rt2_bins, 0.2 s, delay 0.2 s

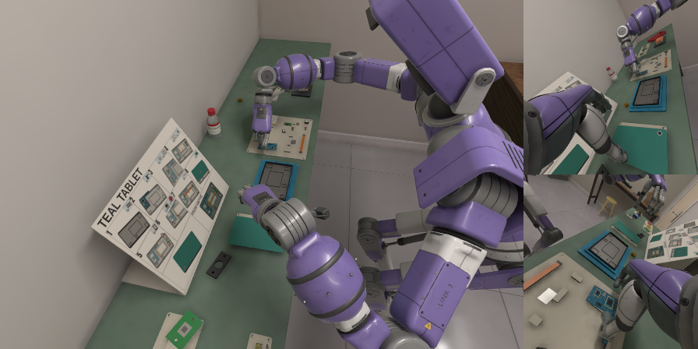R 568 -185 26, 0 -9 -100, -9 99 -9, 32, tips 16 14 111, 16 79 109, 7 43 74, -10 40 66. L 497 196 123, 15 -20 -97, -62 75 -25, 83, tips 15 2 125, 21 -95 126, 4 -96 125, -12 -96 122. Base. Camera 385 618 714, 17 -67 -72, -97 -22 -2

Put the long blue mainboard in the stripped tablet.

0 128 128 128 128 128 128 193 128 128 124 128 129 129 128 128 128 128 127 128 128 128 128 128 128 128 34 128 128 128 128 128 128 128 128 128 128 128 128 128 128 128
